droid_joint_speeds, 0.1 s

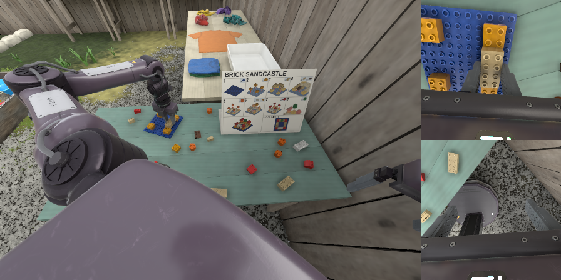R joints 150 46 -129 124 -76 37 158, 390 -210 269, 0 0 -100, 0 -100 0, 110. L joints 107 92 -119 95 -77 -2 -67, 363 529 42, 0 0 -100, 34 -94 0, 30. Torso joints 637. Base. Head 39 55. Camera 109 47 596, 44 36 -82, 63 -78 0

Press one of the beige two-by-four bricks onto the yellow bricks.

[0.00, 0.00, 0.00, 0.00, 0.00, 0.00, 0.00, 0.00, 0.00, 0.00, 0.00, 0.00, 0.00, 0.00, 0.00, 1.00, 0.000, 0.000, 0.000, 0.00, 0.00, 0.00]
